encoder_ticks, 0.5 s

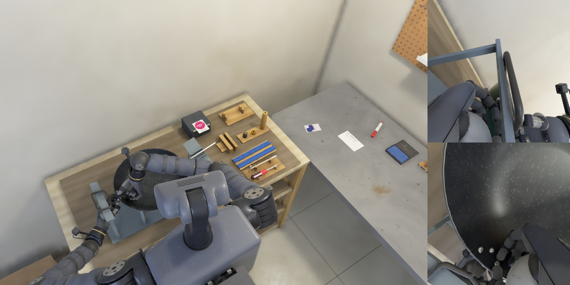R joints 54 9 -62 82 65 -84 143, 510 114 180, -11 86 -50, 7 -49 -87, 2, tips 18 33 106, 19 57 108, 7 44 68, -10 41 60, -21 40 55. L joints 45 48 -96 81 52 50 121, 513 117 176, 2 -92 38, -96 8 25, 0, tips 18 -37 106, 19 -54 108, 7 -45 66, -10 -42 59, -21 -41 53. Torso joints 774. Base. Camera -295 183 1478, 52 -34 -78, -52 -85 2
2664,2151,1348,2986,2788,1087,3674,2,18,33,106,19,57,108,7,44,68,-10,41,60,-21,40,55,2562,2589,956,2975,2644,2617,3428,0,18,-37,106,19,-54,108,7,-45,66,-10,-42,59,-21,-41,53,774,0,0,2048

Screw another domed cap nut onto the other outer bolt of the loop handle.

2639,2214,1294,3102,2652,1229,3555,4,18,33,107,18,60,108,7,44,72,-10,39,64,-21,39,59,2562,2590,956,2976,2644,2616,3427,0,18,-40,105,19,-51,106,7,-43,68,-10,-41,60,-21,-40,54,774,0,0,2048
